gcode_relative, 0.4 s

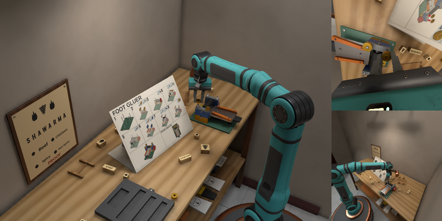R 550 -270 133, 0 0 -100, 86 50 0, 24. Base. Camera -43 1081 1110, 41 -70 -58, -86 -51 2

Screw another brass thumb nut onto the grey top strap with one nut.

G91 G1 X-0.5 Y1.3 Z-8.4 A0.4 B0.4 C0.0 S14.7
